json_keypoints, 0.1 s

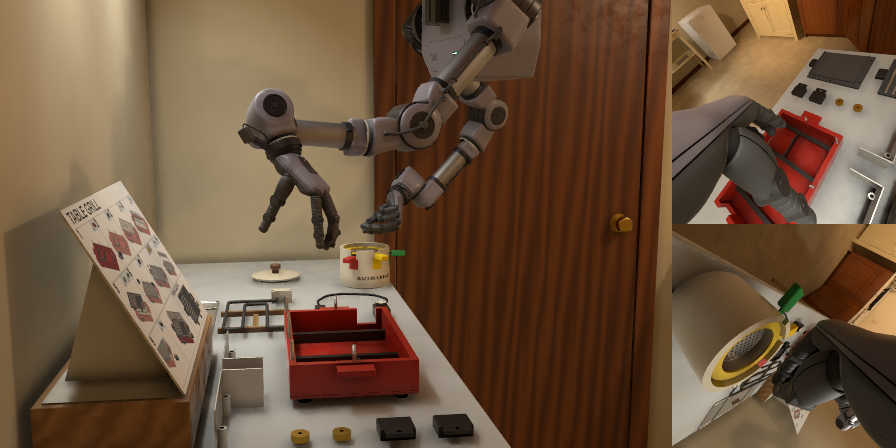R 208 -222 1014, 97 12 -23, -22 87 -45, 0, tips 15 41 124, 21 52 126, 5 49 125, -12 41 60, -27 39 54. L 562 423 1120, 24 2 -97, 72 -67 17, 96, tips 15 12 123, 26 -105 124, 5 -106 125, -16 -106 122, -40 -102 103. Base. Camera 856 1667 1334, -28 -95 -15, -96 29 -1
{"right": {"points": [92.4, -236.1, 1041.8, 210.4, -230.3, 1018.4, 206.0, -213.0, 1009.5], "thumb": [14.6, 41.3, 124.0], "index": [20.8, 51.6, 125.5], "middle": [5.0, 49.3, 124.5], "ring": [-11.5, 41.1, 60.1], "little": [-27.4, 38.6, 54.3]}, "left": {"points": [532.3, 421.0, 1236.2, 603.7, 384.2, 1129.9, 519.7, 461.7, 1110.0], "thumb": [15.0, 12.0, 123.1], "index": [25.9, -105.4, 124.4], "middle": [5.0, -106.2, 125.3], "ring": [-16.1, -106.4, 121.7], "little": [-39.7, -102.1, 103.2]}, "base": [0.0, 0.0, 0.000]}

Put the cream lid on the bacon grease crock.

{"right": {"points": [91.2, -235.1, 1034.3, 210.3, -230.2, 1017.8, 206.6, -213.3, 1007.8], "thumb": [15.4, 45.0, 122.8], "index": [20.7, 49.0, 124.6], "middle": [5.0, 48.2, 124.8], "ring": [-11.4, 41.2, 60.1], "little": [-27.1, 38.8, 54.0]}, "left": {"points": [532.4, 420.7, 1236.3, 603.8, 383.9, 1129.9, 519.8, 461.4, 1110.0]}, "base": [-0.1, 0.1, 0.000]}
